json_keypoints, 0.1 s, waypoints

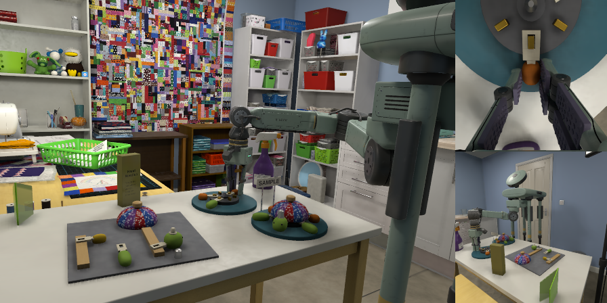R 711 106 31, 0 0 -100, 88 48 0, 21. Base. Camera -240 722 365, 84 -51 -18, -51 -86 5
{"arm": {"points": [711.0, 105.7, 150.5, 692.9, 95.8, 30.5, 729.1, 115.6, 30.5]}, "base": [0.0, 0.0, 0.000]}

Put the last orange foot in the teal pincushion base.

{"arm": {"points": [711.0, 105.8, 150.5, 684.1, 91.0, 30.5, 737.9, 120.4, 30.5]}, "base": [0.1, 0.1, 0.000]}
